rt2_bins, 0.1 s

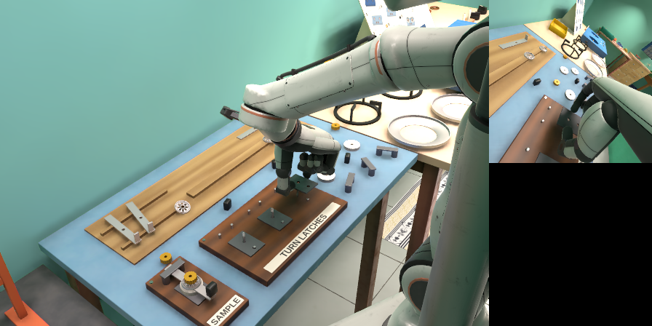R 468 17 53, -1 0 -100, 37 -93 0, 23, tips 24 36 155, 24 96 157, 9 64 89, -14 61 79, -31 60 72. Base. Camera -288 490 736, 75 -34 -57, -44 -90 -4

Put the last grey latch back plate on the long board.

0 128 128 127 128 128 131 241 128 128 128 128 128 128 128 128 128 128 128 128 128 128 128 128 128 128
